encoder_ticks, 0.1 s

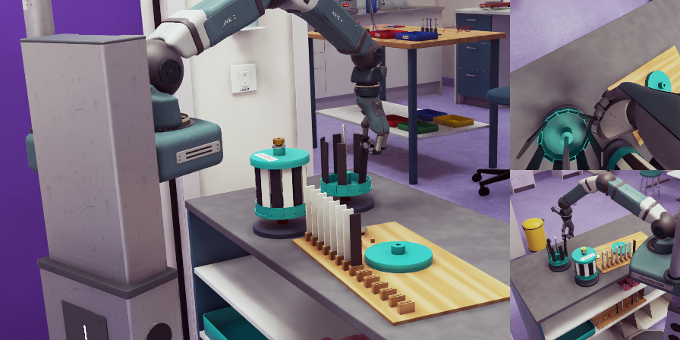R joints 6 60 66 54 96, 699 -35 173, 12 59 -80, -16 -78 -60, 0, tips 17 46 121, 21 55 98, 4 58 104. Torso joints 767. Base. Camera -900 -1119 628, 71 65 -25, 66 -75 -6
2117,2730,2803,2658,3137,0,17,46,121,21,55,98,4,58,104,767,0,0,2048

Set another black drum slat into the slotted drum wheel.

2105,2737,2803,2652,3148,0,17,52,119,22,54,98,4,57,104,767,0,0,2048
